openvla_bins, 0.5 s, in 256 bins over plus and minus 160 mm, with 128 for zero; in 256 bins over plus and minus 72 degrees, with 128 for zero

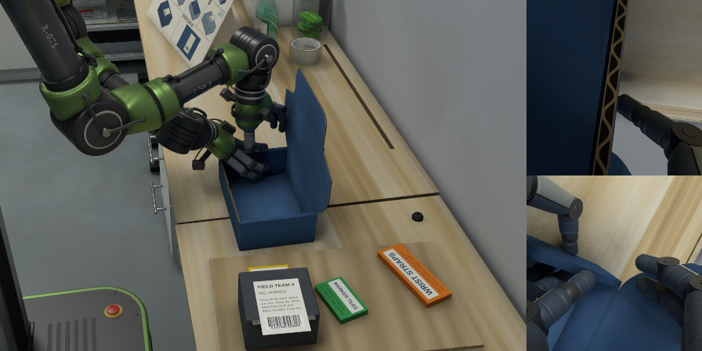R 14 -84 1493, 31 42 85, 53 -82 21, 37, tips 0 -27 144, 12 28 147, -12 28 146. L -9 -21 1528, 74 48 47, -15 -56 82, 4, tips 0 9 142, 12 -12 145, -12 -12 146. Base. Camera 922, 3 -80 -60

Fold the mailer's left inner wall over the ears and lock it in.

126 125 91 125 118 114 208 128 133 129 128 138 128 128 145 128 129 128 128 128 128 128 52 128 142 131 128 116 130 128 115 130 128 128 128
